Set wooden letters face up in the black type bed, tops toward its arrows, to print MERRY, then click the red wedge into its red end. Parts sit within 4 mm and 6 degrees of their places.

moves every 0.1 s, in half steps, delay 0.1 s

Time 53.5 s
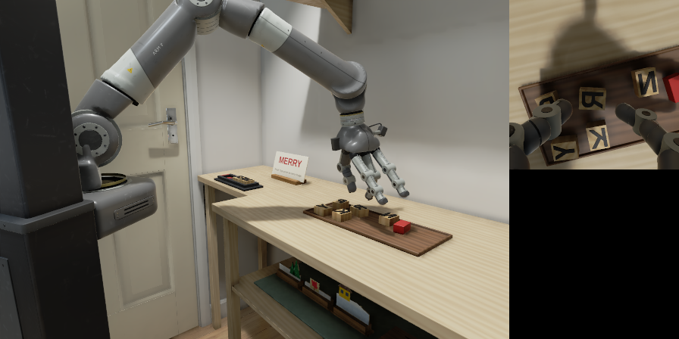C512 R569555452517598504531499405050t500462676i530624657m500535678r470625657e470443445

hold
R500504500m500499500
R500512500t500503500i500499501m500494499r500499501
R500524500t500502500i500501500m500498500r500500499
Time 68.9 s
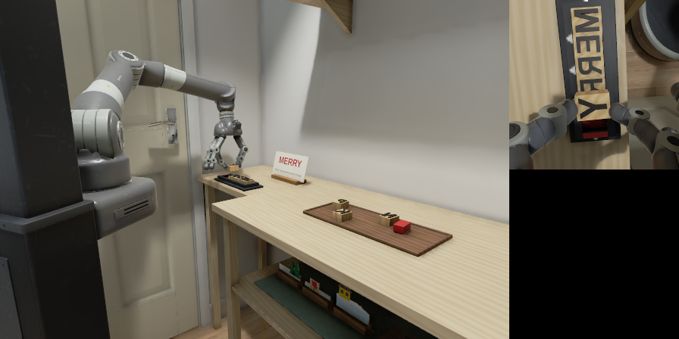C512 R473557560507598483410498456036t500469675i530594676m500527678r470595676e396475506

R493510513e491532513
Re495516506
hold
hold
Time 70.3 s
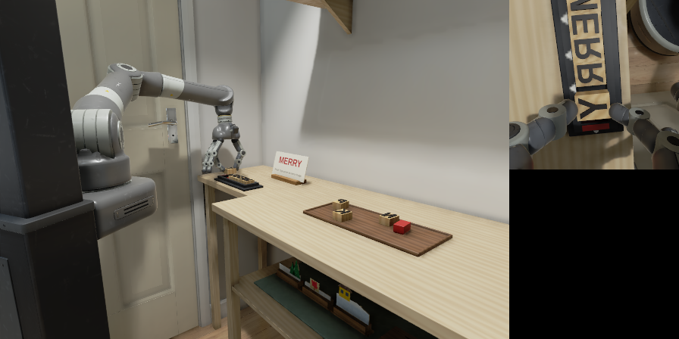C512 R472561562506598483411498455036t500469675i530594676m500527678r470595676e395480508

R501518499
R501516499
R503510497
R504508496
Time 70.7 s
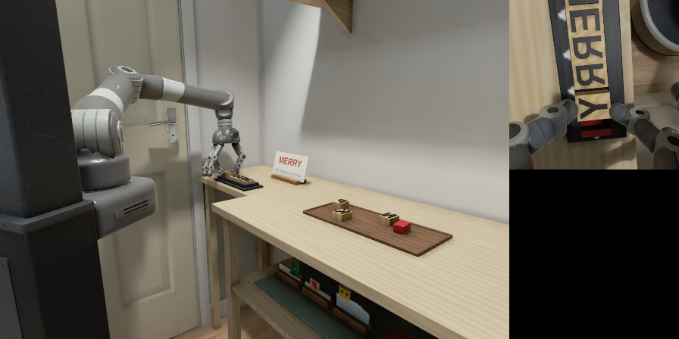C512 R472564562507598483411498455035t500470675i530594676m500528678r470595676e395482509

R505504494t500508498m500486496
Rt500507499m500488497
R503502497
Rt500507498m500489497
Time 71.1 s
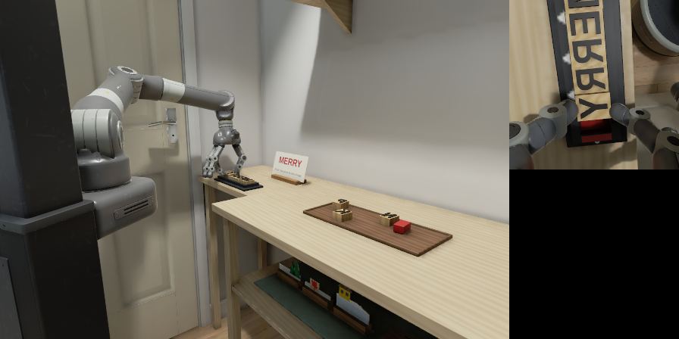C512 R473565561506598483411498455036t500469675i530594676m500528678r470595676e395482509

Rt500506498m500490497
Rm500491498
Rt500504499m500493499
Rt500501500m500498500
Rt500499500m500501500
Rt500498500m500502500
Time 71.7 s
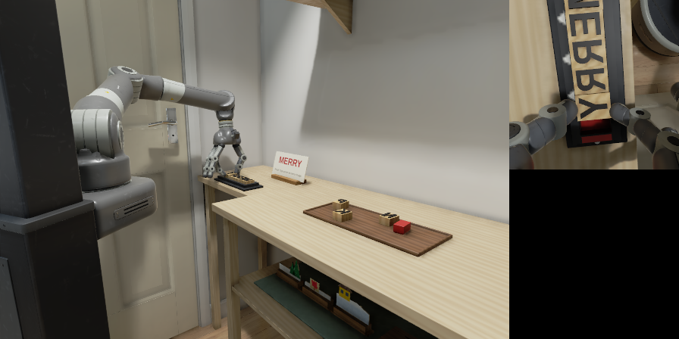C512 R473564561506598483411498455037t500468676i530594676m500528678r470595676e395482509

Rt500497500m500503500
Rt500497500m500503500
Rt500497500m500504500
Rt500499500
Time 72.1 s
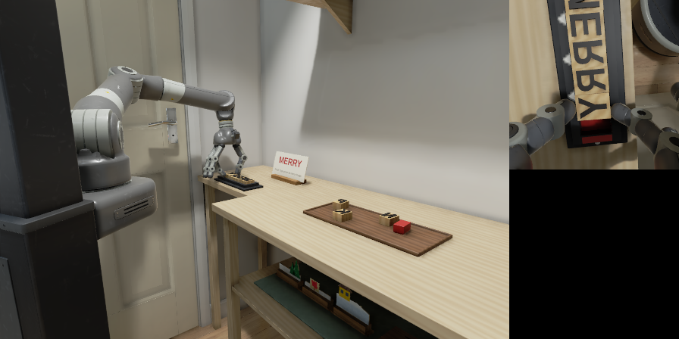C512 R473565561506598483411498455042t500466676i530594676m500530678r470595676e395482509

R500498500t500498500i500504498m500507501r500504498
R500492500t500498500i500516492m500507501r500515492
R500484500i500520489r500520489
R501468499i500519488m500501500r500519488
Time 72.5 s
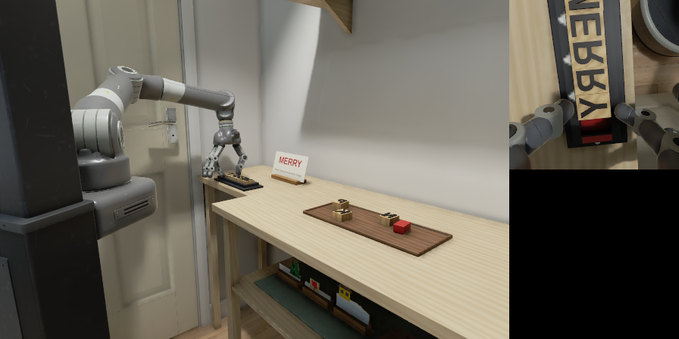C512 R473564561506598483411498455050t500464676i530604672m500537678r470604672e395481509

R507456493500498500500t500499500i500514490m500498500r500515489
R520456475497498497500i500511491r500510492
R536464455494498497500i500507494r500507494
R555478434490496496500i500503497
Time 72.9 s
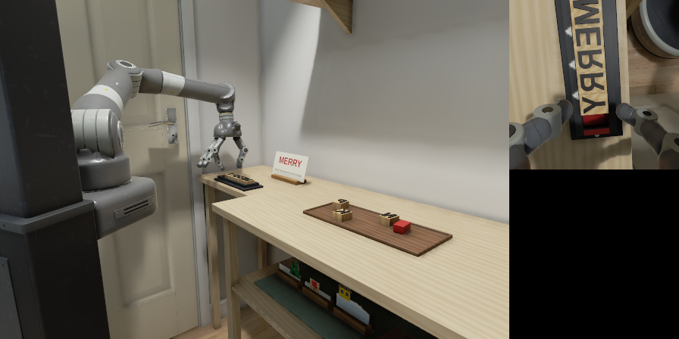C512 R476555557508598482411499454050t500463676i530622660m500536678r470622659e396475506

R573490415487496493500i500505496
R578498406487494493500r500501499
R579498402486494492500i500503497
R581498400487494491500
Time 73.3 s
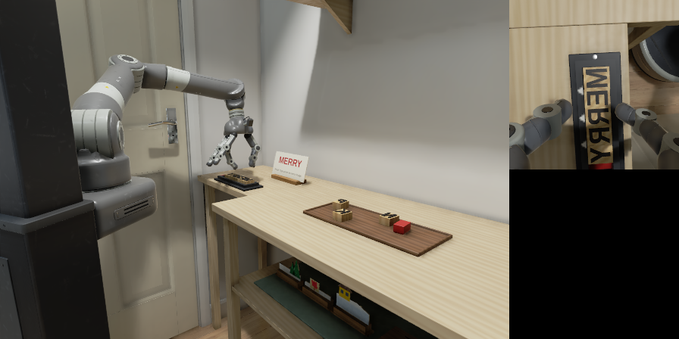C512 R491553538513596474413498450050t500463676i530625657m500535678r470624657e399473506

R581500403487494491500
R582502402486494492500
R581502400484494491500
R581500400485496489500
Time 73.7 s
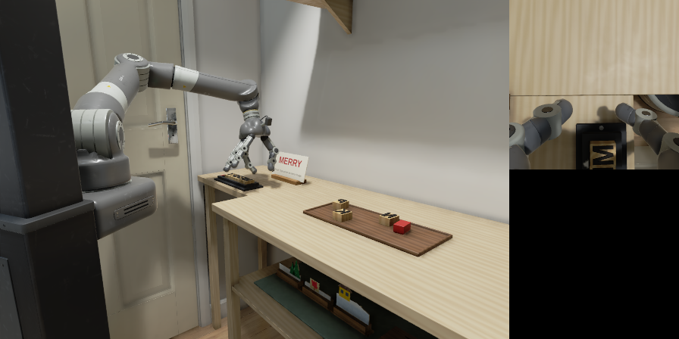C512 R510553516519592466416498446050t500463676i530624657m500535678r470624657e406473507

R579500402487496491500
R582502402487494491500
R582502402488494489500
R581500403487494488500
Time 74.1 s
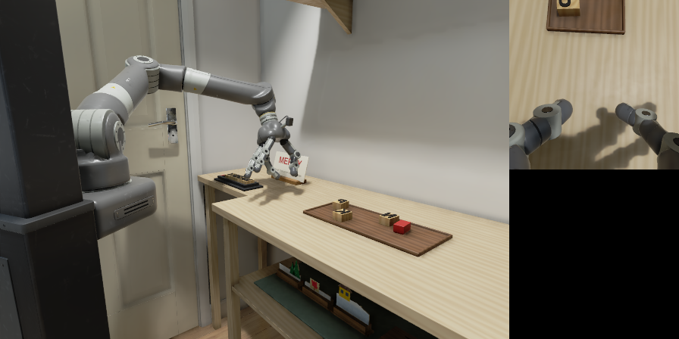C512 R528553494527587458418498443050t500463676i530624657m500535678r470624657e415475507

R579500402487494488500
R579500402488494489500
R581502400488494489500
R582502402488492489500
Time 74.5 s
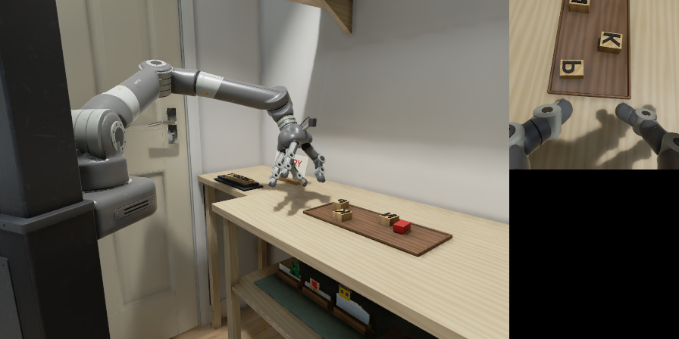C512 R545553472535580451420498440050t500463676i530625657m500535678r470625657e426478508

R581502403487492488500
R579502402487494488500
R581502400488494489500
R582504402490492488500
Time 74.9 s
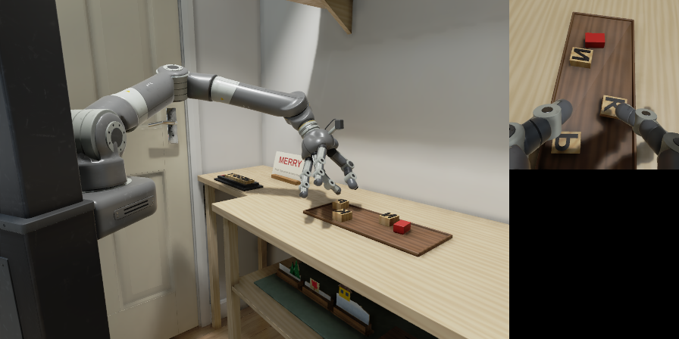C512 R563554450542573446423497436050t500463676i530625657m500535678r470625657e441483505

R581506403490494488500
R573510412490494488500e567518475
R562512427491494489500
R543510447494496492500
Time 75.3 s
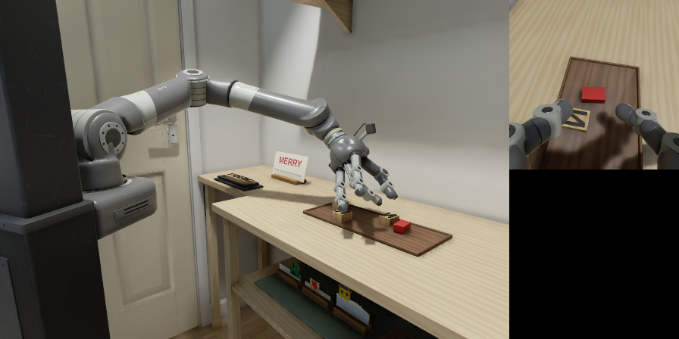C512 R580555429550565442425498433050t500463676i530625657m500535678r470625657e456487499

R527510471497496494500
R514506488
hold
hold
